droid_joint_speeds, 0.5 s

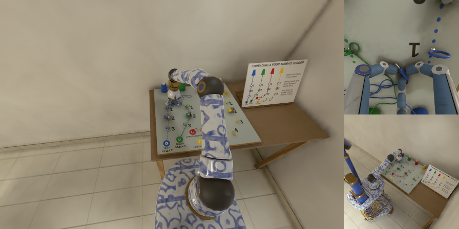R joints 11 58 32 68 -30 62 -39, 647 59 779, 1 1 -100, 48 88 1, 21, tips 0 -18 132, 16 9 132, -16 9 132. Torso joints 438. Base. Head -6 51. Camera 15 142 1456, 62 -7 -78, -11 -99 0

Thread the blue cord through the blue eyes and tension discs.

[0.00, 0.00, 0.00, 0.00, 0.00, 0.00, 0.00, 0.82, 0.000, -0.005, 0.004, 0.004, 0.002, 0.003, 0.000, 0.001, 0.000, 0.000, 0.000, 0.000, 0.000, 0.00, 0.00]
